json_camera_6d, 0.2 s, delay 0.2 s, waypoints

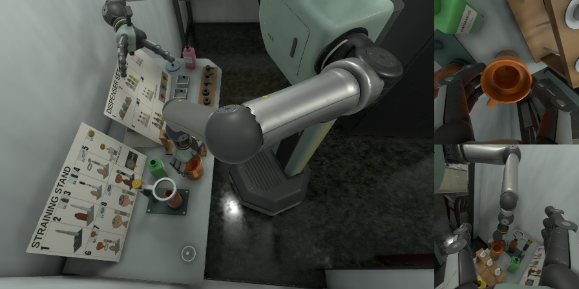R -206 -243 705, 54 78 -32, -79 34 -51, 126, tips 0 -75 145, 23 74 147, 0 74 147, -23 74 147. L -104 64 917, 5 48 88, 65 -69 34, 80, tips 0 49 145, 23 -44 147, 0 -49 147, -23 -45 147. Base. Camera 1794, -6 -47 -88
{"right": {"position": [-0.206, -0.243, 0.705], "rotation": [0.284, -0.528, -0.800, -0.790, 0.344, -0.507], "gripper": 0.126, "thumb": [0.000, -0.075, 0.145], "index": [0.023, 0.074, 0.147], "middle": [0.000, 0.074, 0.147], "ring": [-0.023, 0.074, 0.147]}, "left": {"position": [-0.104, 0.064, 0.917], "rotation": [-0.763, -0.551, 0.338, 0.645, -0.685, 0.337], "gripper": 0.080, "thumb": [0.000, 0.049, 0.145], "index": [0.023, -0.044, 0.147], "middle": [0.000, -0.049, 0.147], "ring": [-0.023, -0.045, 0.147]}, "base": [0.000, 0.000, 0.000]}

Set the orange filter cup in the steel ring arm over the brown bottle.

{"right": {"position": [-0.206, -0.243, 0.705], "rotation": [0.285, -0.527, -0.800, -0.790, 0.343, -0.508], "gripper": 0.126, "thumb": [0.000, -0.075, 0.145], "index": [0.023, 0.074, 0.147], "middle": [0.000, 0.074, 0.147], "ring": [-0.023, 0.074, 0.147]}, "left": {"position": [-0.105, 0.055, 0.901], "rotation": [-0.763, -0.552, 0.336, 0.645, -0.684, 0.340], "gripper": 0.064, "thumb": [0.000, 0.024, 0.142], "index": [0.023, -0.032, 0.146], "middle": [0.000, -0.028, 0.146], "ring": [-0.023, -0.031, 0.146]}, "base": [0.000, 0.000, 0.000]}
